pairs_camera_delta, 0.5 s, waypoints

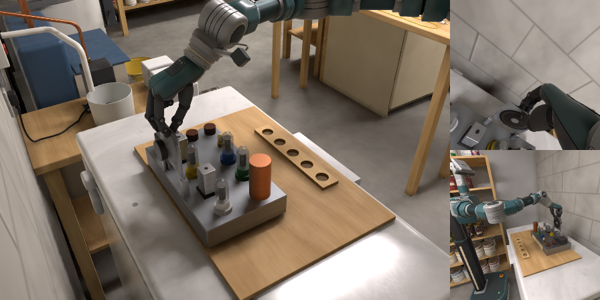R -107 -42 815, -11 84 53, -86 18 -47, 0, tips 15 43 123, 24 56 125, 7 57 125, -10 42 56, -22 42 51. Base. Camera 652, -4 -80 -60

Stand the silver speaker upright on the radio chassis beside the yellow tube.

position x=+0 y=+9 z=+5 rotation rx=+0.0 ry=-0.1 rz=+0.0 thumb thumb_x=+1 thumb_y=+20 thumb_z=-9 index index_x=-2 index_y=-10 index_z=-4 middle middle_x=-2 middle_y=-10 middle_z=-4 ring ring_x=+0 ring_y=+0 ring_z=+0 little little_x=+0 little_y=+0 little_z=+0 | base forward=+0 left=+0 turn_left=+0.0
